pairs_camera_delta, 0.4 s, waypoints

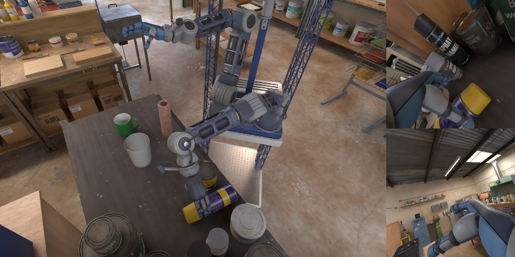R -209 -330 781, -56 70 -44, -79 -61 3, 81, tips 13 -10 103, 18 89 104, 3 90 105, -11 90 102. L 6 251 727, 4 74 68, -46 -59 67, 81, tips 13 10 103, 18 -89 104, 3 -89 105, -11 -90 102. Camera 803, 0 -69 -73

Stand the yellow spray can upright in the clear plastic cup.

R: rotation rx=-0.1 ry=+0.0 rz=+0.0 | L: position x=-9 y=+24 z=+10 rotation rx=-0.3 ry=+0.1 rz=+0.2
